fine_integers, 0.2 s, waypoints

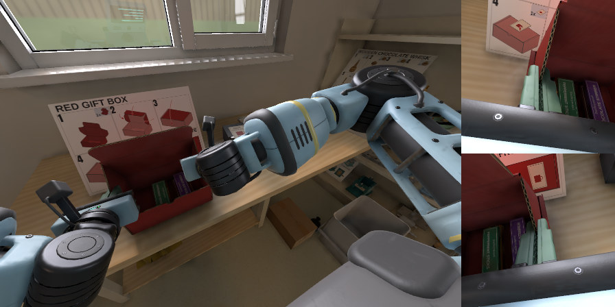R 568 -95 144, 82 4 -57, 5 -100 0, 2. L 554 121 132, 93 3 -36, 3 -100 -1, 2. Base. Head -25 39. Camera 227 -36 439, 70 -33 -63, -42 -91 0
56751,-9461,14370,-27646,-638,-14432,204,55409,12129,13212,-25718,-298,-17597,206,0,0,0,-4369,6823

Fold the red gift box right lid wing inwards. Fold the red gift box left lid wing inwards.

56812,-9515,14338,-27763,-472,-14439,2326,55390,12097,13271,-25757,-467,-17623,36,-2,-17,-4,-4313,6821
